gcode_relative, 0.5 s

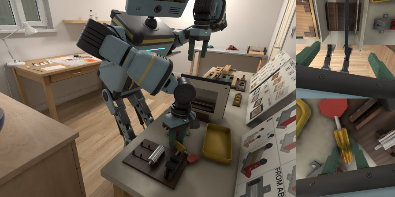R 553 -294 23, -1 0 -100, -24 -97 1, 33. L 433 0 288, 0 0 -100, 0 -100 0, 110. Base. Camera 806 -724 421, -62 66 -42, 72 69 3

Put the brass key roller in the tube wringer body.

T1 G91 G1 X-0.1 Y-0.1 Z-8.4
